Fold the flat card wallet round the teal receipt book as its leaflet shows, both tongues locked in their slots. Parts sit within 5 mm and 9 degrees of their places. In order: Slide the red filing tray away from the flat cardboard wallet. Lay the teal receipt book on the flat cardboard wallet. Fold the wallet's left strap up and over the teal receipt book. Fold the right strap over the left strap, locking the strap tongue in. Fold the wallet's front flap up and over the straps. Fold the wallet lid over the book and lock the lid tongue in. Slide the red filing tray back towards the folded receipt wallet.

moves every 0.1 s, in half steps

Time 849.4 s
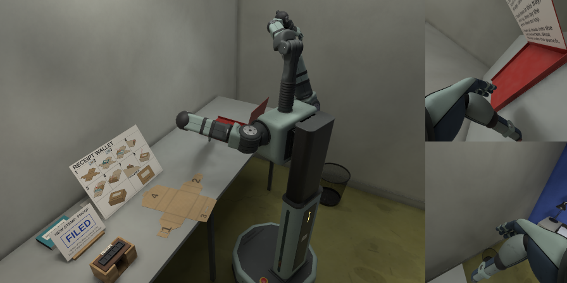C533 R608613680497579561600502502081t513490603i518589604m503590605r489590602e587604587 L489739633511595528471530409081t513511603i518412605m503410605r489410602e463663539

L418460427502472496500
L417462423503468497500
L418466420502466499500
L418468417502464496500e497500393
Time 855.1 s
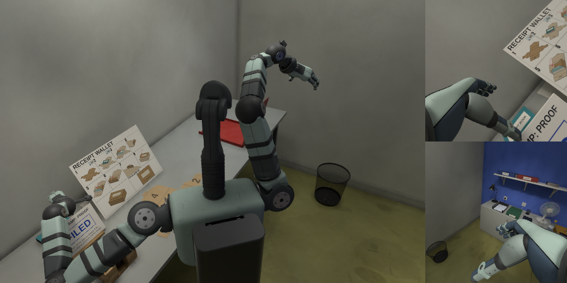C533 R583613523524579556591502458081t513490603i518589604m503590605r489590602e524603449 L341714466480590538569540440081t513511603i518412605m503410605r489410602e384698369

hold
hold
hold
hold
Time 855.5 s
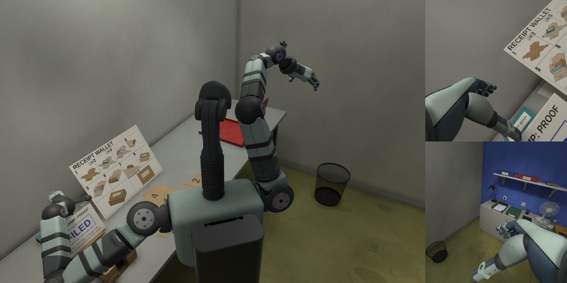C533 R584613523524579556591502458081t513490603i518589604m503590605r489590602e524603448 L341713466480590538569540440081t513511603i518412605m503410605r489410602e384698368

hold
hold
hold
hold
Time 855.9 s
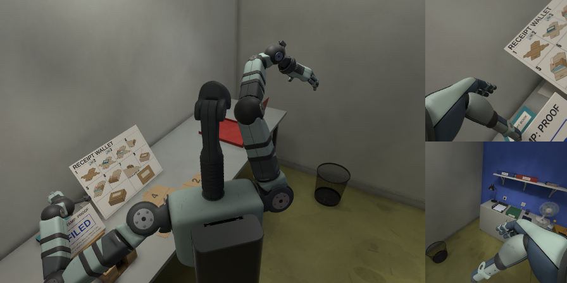C533 R583613522524579556591502458081t513490603i518589604m503590605r489590602e524603448 L341714465480590538569540440081t513511603i518412605m503410605r489410602e384698368

hold
R503500497 Lt500501500i500496499m500499500
Lt500507497i500489495m500494497r500497499
Lt498514492i500484491m500488493r500491495
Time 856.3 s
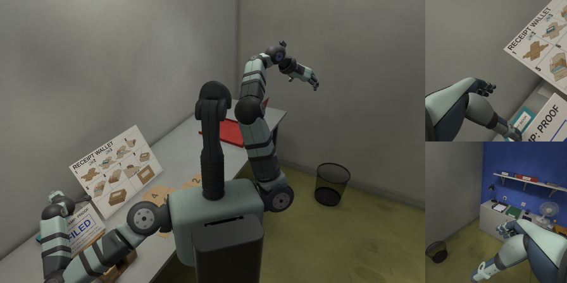C533 R583613522524579556591502458081t513490603i518589604m503590605r489590602e524603448 L341714466480590538569540440081t513513603i518408603m503409605r489409602e384698368

Lt499517488i500485490m500484489r500485491
R504500499 Lt499513489i500488489r500486490
Lt501507494i500493493m500490492
Lt501503496r500493494
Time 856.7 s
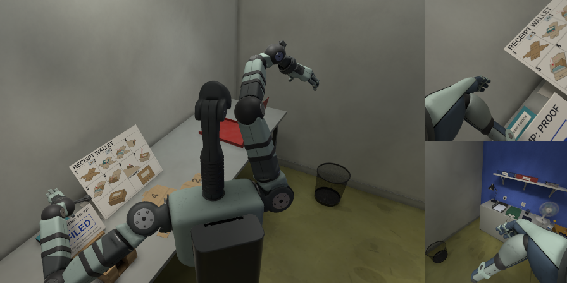C533 R583613522524579556591502458081t513490603i518589604m503590605r489590602e524603448 L341714466480590538569540440081t512530591i518392591m503392593r489394592e384698368

hold
L499498498t500499500i500500501m500502501r500502501
L474502503493492495500t500496504i500504504m500505504
L442506512488484489500t500497504i500502502m500502501
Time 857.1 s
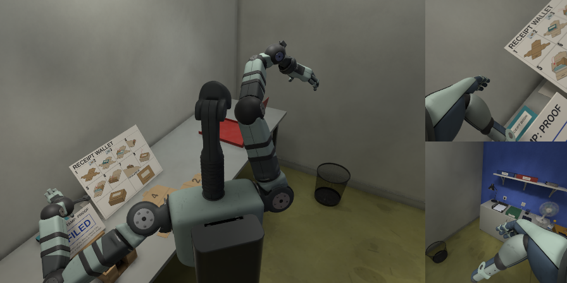C533 R583613522524579556591502458081t513490603i518589604m503590605r489590602e524603448 L339714466481591536571538441081t513530590i518391591m503392593r489393590e382696370

L425508516483480486500t500501500i500502501m500500501r500500501
L422514516482478484500t500499501i500502501m500500501r500500501
L435528513483480486500t500494504i500507504m500503502
L450544508484484484500t500501499i500501501m500502501
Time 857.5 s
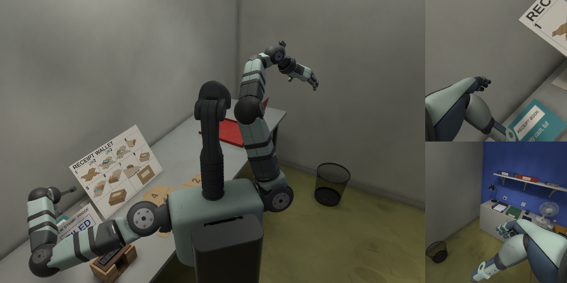C533 R583613523524579556591502458081t513490603i518589604m503590605r489590602e524603448 L323719469488597522583522448081t513527593i518395594m503393594r489393592e373684382

L470556502486490486500t500500499
L486562499487494487500t500501499
L495568497490496488500
L496568498490496488500
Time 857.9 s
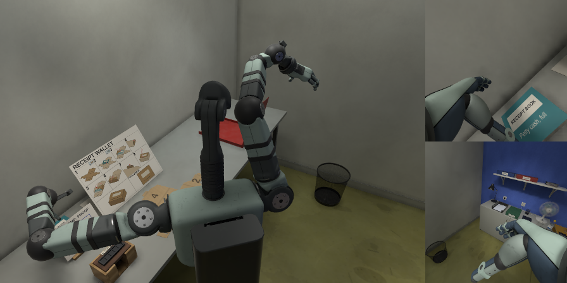C533 R583613522524579556591502458081t513490603i518589604m503590605r489590602e524603448 L318732469497599511587508451081t513527593i518395594m503394595r489393592e370677390

L497564497490496488500
L499556498491498489500
L499540498495498491500
L500522497
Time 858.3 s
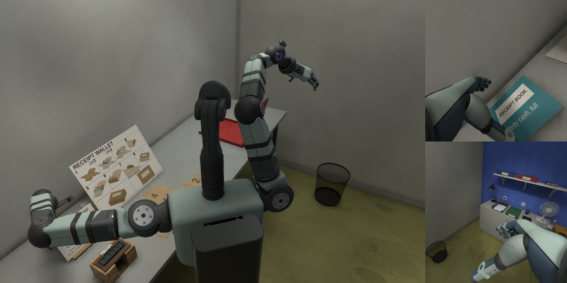C533 R583613522524579556591502458081t513490603i518589604m503590605r489590602e524603448 L317745469506600505588497453081t513527593i518395594m503394595r489393592e368673398

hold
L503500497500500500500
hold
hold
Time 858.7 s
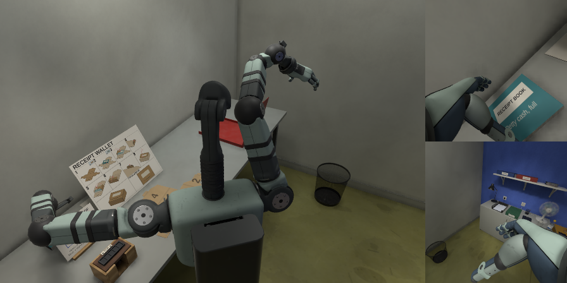C533 R583613522524579556591502458081t513490603i518589604m503590605r489590602e524603448 L317746469506600505588497453081t513527593i518395594m503394595r489393592e368673398

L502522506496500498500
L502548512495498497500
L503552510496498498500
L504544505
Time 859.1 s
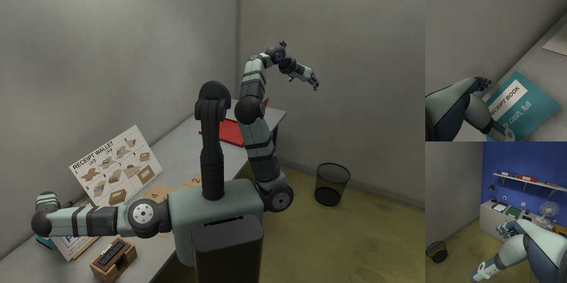C533 R583613522524579556591502458081t513490603i518589604m503590605r489590602e524603448 L317754471508600502589494454081t513527593i518395594m503394595r489393592e368671406

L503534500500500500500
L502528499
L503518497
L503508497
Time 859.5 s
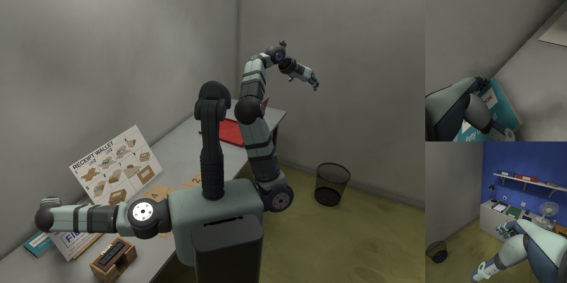C533 R583613522524579556591502458081t513490603i518589604m503590605r489590602e524603448 L317761471508600502588493454081t513527593i518394594m503394595r489393592e368672410

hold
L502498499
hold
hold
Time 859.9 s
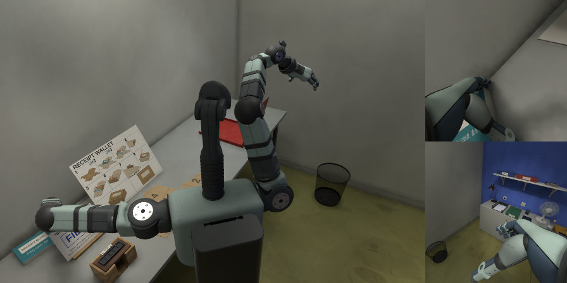C533 R583613522524579556591502458081t513490603i518589604m503590605r489590602e524603448 L317761471508600502588493454081t513527593i518394594m503394595r489393592e368672410

L502474499497502503500
L500452497495504504500
L489452483492508506500
L476466465491512511500
